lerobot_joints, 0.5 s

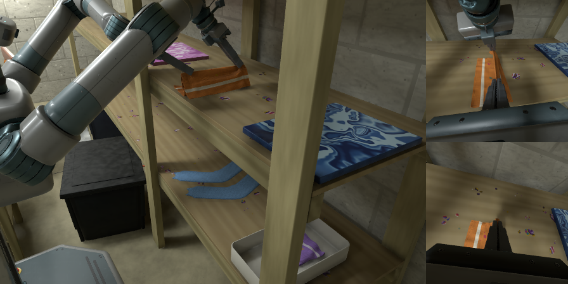R joints 130 8 -118 65 -83 77 58, 810 -103 564, 58 -24 -78, -17 -97 17, 2. L joints 133 15 -101 113 72 -69 -76, 618 -75 561, 79 -23 -57, -16 -97 17, 2. Torso joints 465. Base. Camera 66 -1037 878, 49 73 -47, 83 -56 0
{"right_j1.pos": 130.0, "right_j2.pos": 8.3, "right_j3.pos": -118.4, "right_j4.pos": 65.5, "right_j5.pos": -83.1, "right_j6.pos": 77.2, "right_j7.pos": 57.6, "right_grip.pos": 2, "left_j1.pos": 133.4, "left_j2.pos": 14.7, "left_j3.pos": -100.7, "left_j4.pos": 113.3, "left_j5.pos": 71.8, "left_j6.pos": -68.8, "left_j7.pos": -76.2, "left_grip.pos": 2, "t1.pos": 464.6, "forward.pos": 0.0, "left.pos": 0.0, "turn_left.pos": 0.0}

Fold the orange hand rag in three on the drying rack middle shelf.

{"right_j1.pos": 126.0, "right_j2.pos": -2.7, "right_j3.pos": -120.1, "right_j4.pos": 55.3, "right_j5.pos": -84.2, "right_j6.pos": 81.3, "right_j7.pos": 54.9, "right_grip.pos": 1, "left_j1.pos": 129.6, "left_j2.pos": 25.2, "left_j3.pos": -101.9, "left_j4.pos": 121.0, "left_j5.pos": 65.2, "left_j6.pos": -64.1, "left_j7.pos": -71.3, "left_grip.pos": 2, "t1.pos": 465.5, "forward.pos": -0.1, "left.pos": 0.0, "turn_left.pos": 0.0}
